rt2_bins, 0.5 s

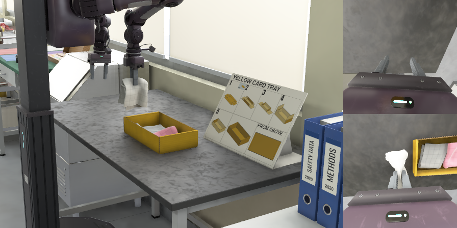R 316 -86 1000, 0 1 -100, -1 -100 -1, 11. L 315 308 951, -9 0 -100, -100 1 9, 59. Base. Camera -740 -2163 1523, 50 82 -28, 86 -51 0

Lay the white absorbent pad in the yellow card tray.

0 129 95 108 180 128 128 242 128 127 128 128 128 128 119 128 128 128
